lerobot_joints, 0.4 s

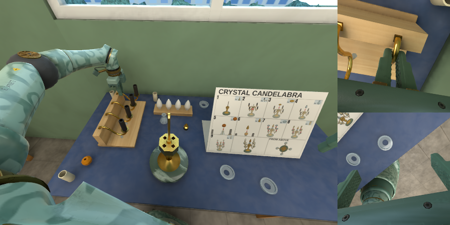R joints 130 71 -112 118 -115 113 -159, 408 -341 279, 1 0 -100, -20 -98 0, 110. L joints 98 48 -111 51 -103 88 83, 578 483 112, -1 2 -100, 95 30 0, 8. Torso joints 310. Base. Head 21 48. Camera 151 28 564, 63 24 -74, 36 -93 0
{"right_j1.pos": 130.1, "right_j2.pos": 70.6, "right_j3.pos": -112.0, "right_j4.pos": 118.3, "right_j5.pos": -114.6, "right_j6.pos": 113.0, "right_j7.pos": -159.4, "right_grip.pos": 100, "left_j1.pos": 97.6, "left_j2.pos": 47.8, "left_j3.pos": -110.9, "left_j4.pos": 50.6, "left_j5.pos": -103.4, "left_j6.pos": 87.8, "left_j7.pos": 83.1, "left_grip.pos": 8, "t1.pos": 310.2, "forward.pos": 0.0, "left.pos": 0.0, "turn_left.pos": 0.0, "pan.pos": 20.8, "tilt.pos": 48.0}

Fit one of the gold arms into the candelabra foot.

{"right_j1.pos": 130.1, "right_j2.pos": 70.7, "right_j3.pos": -112.0, "right_j4.pos": 118.4, "right_j5.pos": -114.6, "right_j6.pos": 113.0, "right_j7.pos": -159.4, "right_grip.pos": 100, "left_j1.pos": 100.7, "left_j2.pos": 49.3, "left_j3.pos": -111.5, "left_j4.pos": 53.9, "left_j5.pos": -104.8, "left_j6.pos": 89.9, "left_j7.pos": 83.3, "left_grip.pos": 0, "t1.pos": 310.3, "forward.pos": 0.0, "left.pos": -0.1, "turn_left.pos": 0.0, "pan.pos": 20.8, "tilt.pos": 48.0}
